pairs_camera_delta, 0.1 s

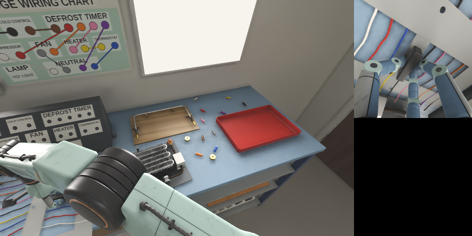R -433 286 586, -1 72 70, -31 -66 68, 7, tips 0 -22 146, 4 4 145, -5 4 145. Base. Camera 633, 0 -72 -69

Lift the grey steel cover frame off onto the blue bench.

position x=+1 y=+1 z=+1 rotation rx=+0.0 ry=+0.0 rz=+0.0 grip=+32 thumb thumb_x=+0 thumb_y=+33 thumb_z=-21 index index_x=-36 index_y=-22 index_z=-40 middle middle_x=+34 middle_y=-21 middle_z=-38 | base forward=+0 left=+0 turn_left=+0.0
